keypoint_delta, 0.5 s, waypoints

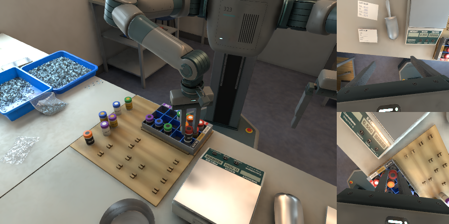R 72 585 562, 0 100 0, -99 0 -17, 31. L 421 452 434, 0 100 0, -93 0 36, 128. Base. Camera 689, 0 67 75, 100 0 0

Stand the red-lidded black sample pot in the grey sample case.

R500534499469500495529500506 L499500500503502499502499499 B500500500
